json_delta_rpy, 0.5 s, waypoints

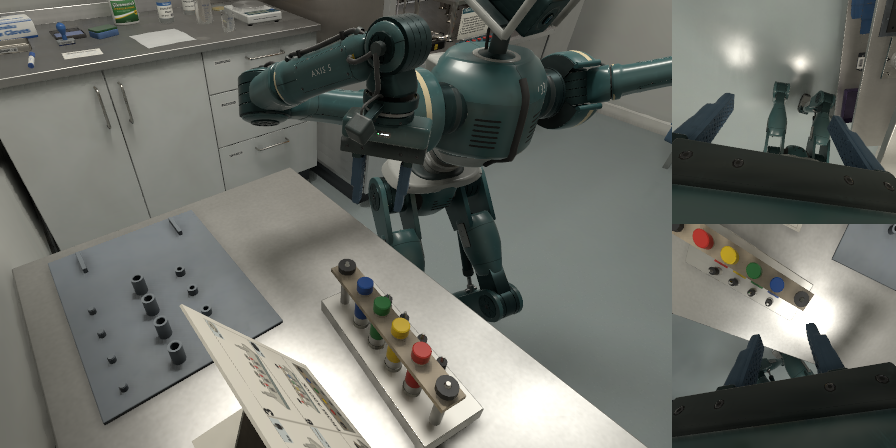R 340 -419 257, 6 -5 -100, -60 -80 0, 50. L 377 177 289, 0 0 -100, 0 -100 0, 110. Base. Camera 775 -654 606, -72 28 -63, 35 94 3

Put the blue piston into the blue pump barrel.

{"done": true}
